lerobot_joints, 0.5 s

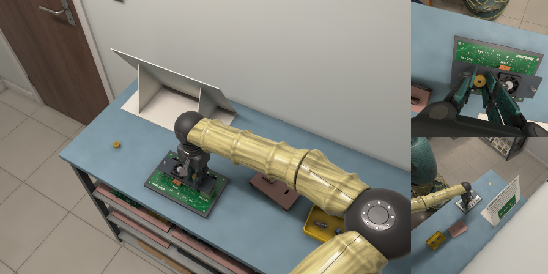R joints 127 39 56 114 -67 -73 -94, 657 -132 87, 0 -1 -100, 39 92 -1, 23. Torso joints 524. Base. Camera 129 -306 997, 59 15 -79, 22 -98 -3
{"j1.pos": 127.3, "j2.pos": 39.1, "j3.pos": 56.2, "j4.pos": 114.4, "j5.pos": -66.8, "j6.pos": -72.5, "j7.pos": -94.0, "grip.pos": 21, "t1.pos": 523.7, "forward.pos": 0.0, "left.pos": 0.0, "turn_left.pos": 0.0}

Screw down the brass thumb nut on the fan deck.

{"j1.pos": 133.5, "j2.pos": 35.1, "j3.pos": 47.8, "j4.pos": 114.3, "j5.pos": -61.5, "j6.pos": -66.6, "j7.pos": -35.7, "grip.pos": 18, "t1.pos": 523.7, "forward.pos": 0.0, "left.pos": 0.0, "turn_left.pos": 0.0}
